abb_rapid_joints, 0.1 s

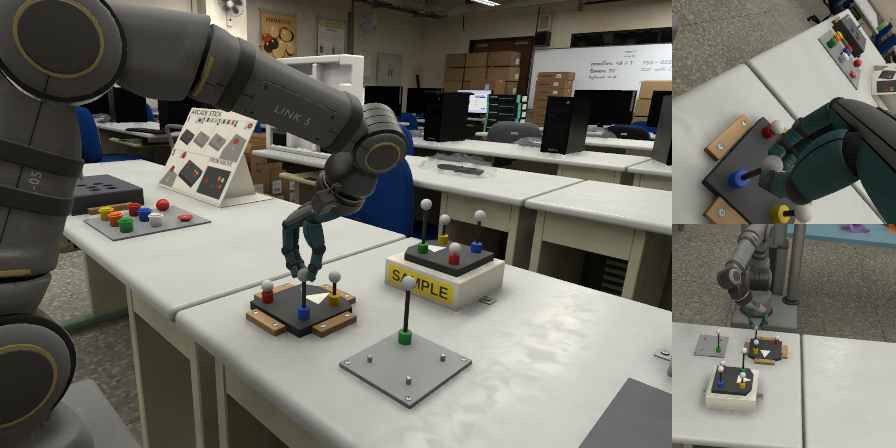R joints -6 11 -20 101 38 84 -118, 416 22 88, 0 -1 -100, -7 100 -1, 12, tips 13 26 104, 18 52 106, 3 50 105. Torso joints 326. Base. Camera 34 -434 326, 67 69 -28, 72 -69 2
MoveAbsJ [-6.0,11.4,-20.3,100.6,38.5,83.6,-117.6], vmax, fine, tool0;
g_MoveTo 11.9;
Set_thumb [12.9,26.3,104.1];
Set_index [17.6,51.9,105.8];
Set_middle [3.2,49.7,105.3];
Set_torso [326.5];
Set_base [0.0,0.0,0.0];

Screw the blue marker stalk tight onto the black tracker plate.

MoveAbsJ [-7.7,-2.8,-20.8,116.6,40.1,59.5,-89.8], vmax, fine, tool0;
g_MoveTo 0.0;
Set_thumb [13.9,37.3,101.0];
Set_index [16.9,44.1,103.7];
Set_middle [3.2,46.7,103.3];
Set_base [0.0,0.1,0.0];
